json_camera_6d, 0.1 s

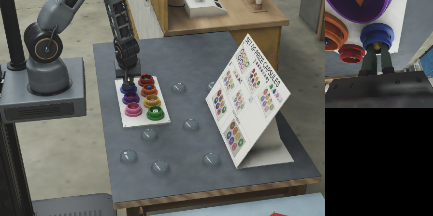R -134 -109 2083, -3 57 82, -99 11 -11, 13. Base. Camera 1084, -2 -84 -55
{"arm": {"position": [-0.134, -0.109, 2.083], "rotation": [0.156, 0.813, -0.561, -0.987, 0.110, -0.114], "gripper": 0.013}, "base": [0.000, 0.000, 0.000]}

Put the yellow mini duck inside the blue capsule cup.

{"arm": {"position": [-0.134, -0.109, 2.083], "rotation": [0.155, 0.813, -0.561, -0.987, 0.109, -0.114], "gripper": 0.011}, "base": [0.000, 0.000, 0.000]}
